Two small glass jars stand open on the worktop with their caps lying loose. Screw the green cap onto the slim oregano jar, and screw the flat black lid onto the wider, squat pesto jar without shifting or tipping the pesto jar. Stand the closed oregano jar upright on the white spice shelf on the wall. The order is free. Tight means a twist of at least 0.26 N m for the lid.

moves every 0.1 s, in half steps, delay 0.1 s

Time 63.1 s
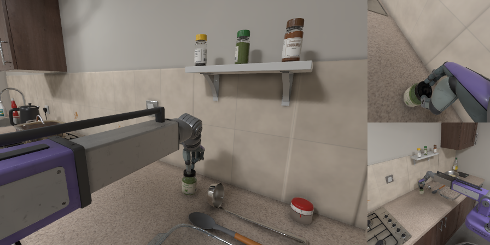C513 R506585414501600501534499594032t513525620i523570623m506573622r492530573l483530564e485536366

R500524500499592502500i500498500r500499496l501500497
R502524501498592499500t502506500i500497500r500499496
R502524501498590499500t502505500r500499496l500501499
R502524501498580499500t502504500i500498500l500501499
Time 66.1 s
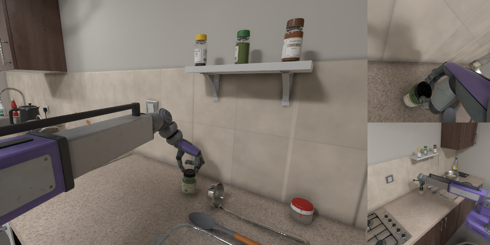C513 R506585415499600499599501513040t515520622i524576623m506575623r491531578l482533570e469534384

Rt500501500i500499500
Rm500499499
hold
Ri500499500
hold
R501498496
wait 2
R501500496
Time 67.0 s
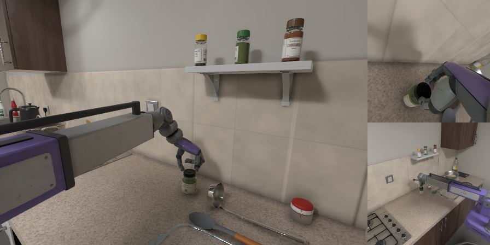C513 R506584415499600500599501513040t515520622i523575623m506575623r492531578l482533570e469534384

hold
hold
R496470491501500498500t500498500i500503500m500503500
R492444483t500494500i500506500m500506500
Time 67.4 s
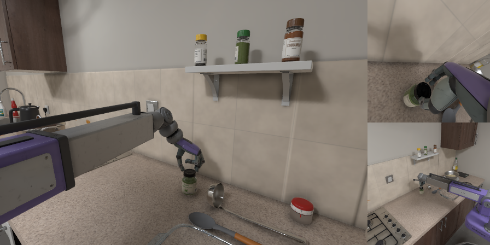C513 R506583414499600500599501513040t515520622i524575623m506575623r492531578l482533570e469533384

R488420478501500498500t500491500i500509500m500509500
R486418477
R488422478
R491436481
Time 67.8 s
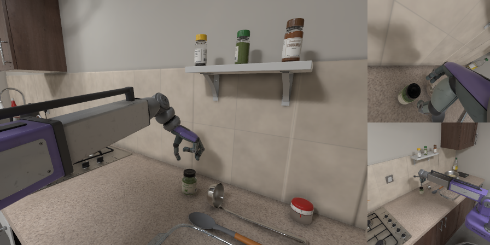C513 R504568410500600500599500513057t515511622i524584623m506584623r492531578l482533570e466520380

R495462488
R497484495
hold
hold
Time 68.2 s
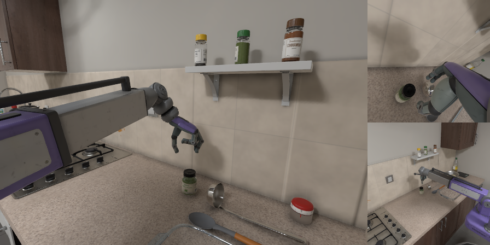C513 R503563409500600500599500513058t515511622i524584623m506584623r492531578l482533570e466516379

hold
hold
hold
hold
